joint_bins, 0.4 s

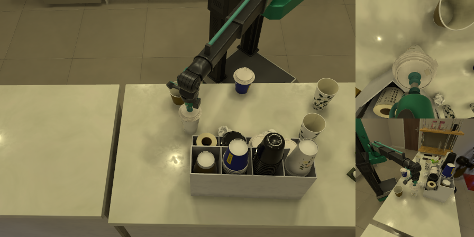R joints 76 96 194 225 0 -96 -100, 270 -866 147, 0 0 -100, -40 91 0, 0. Torso joints 649. Camera 826 -1383 1337, -40 33 -85, 69 72 -5

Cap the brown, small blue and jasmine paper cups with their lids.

128 135 123 122 127 137 128 255 128
